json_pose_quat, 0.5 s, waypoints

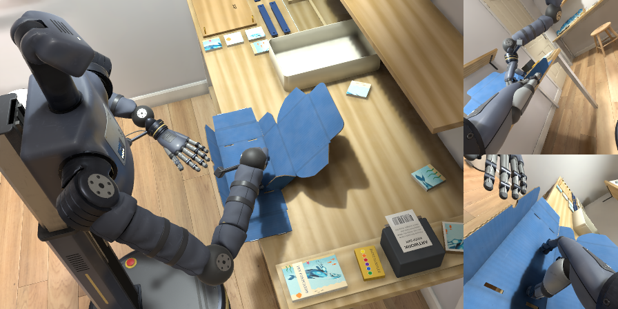R 463 60 797, 15 1 -99, 3 100 1, 81, tips 14 0 124, 22 96 126, 7 95 125, -10 41 61, -22 40 55. L 252 171 777, 29 -33 -90, -55 71 -44, 28, tips 56 -104 74, 27 -141 101, 5 -153 102, -18 -144 97, -40 -122 85. Base. Camera 350 -924 2030, 3 66 -75, 97 -19 -13
{"right": {"position": [0.463, 0.060, 0.797], "rotation": [0.074, 0.016, 0.997, 0.006], "gripper": 0.081, "thumb": [0.014, 0.000, 0.124], "index": [0.022, 0.096, 0.126], "middle": [0.007, 0.095, 0.125], "ring": [-0.010, 0.041, 0.061], "little": [-0.022, 0.040, 0.055]}, "left": {"position": [0.252, 0.171, 0.777], "rotation": [0.088, -0.316, 0.922, -0.207], "gripper": 0.028, "thumb": [0.056, -0.104, 0.074], "index": [0.027, -0.141, 0.101], "middle": [0.005, -0.153, 0.102], "ring": [-0.018, -0.144, 0.097], "little": [-0.040, -0.122, 0.085]}, "base": [0.000, 0.000, 0.000]}

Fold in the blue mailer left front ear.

{"right": {"position": [0.462, 0.056, 0.783], "rotation": [0.070, 0.015, 0.997, 0.001], "gripper": 0.083, "thumb": [0.015, -0.002, 0.124], "index": [0.024, 0.095, 0.126], "middle": [0.007, 0.096, 0.125], "ring": [-0.010, 0.041, 0.064], "little": [-0.021, 0.039, 0.057]}, "left": {"position": [0.273, 0.279, 0.827], "rotation": [0.089, -0.224, 0.953, -0.185], "thumb": [0.055, -0.104, 0.074], "index": [0.026, -0.143, 0.097], "ring": [-0.018, -0.145, 0.098], "little": [-0.040, -0.123, 0.085]}, "base": [0.000, 0.000, 0.001]}
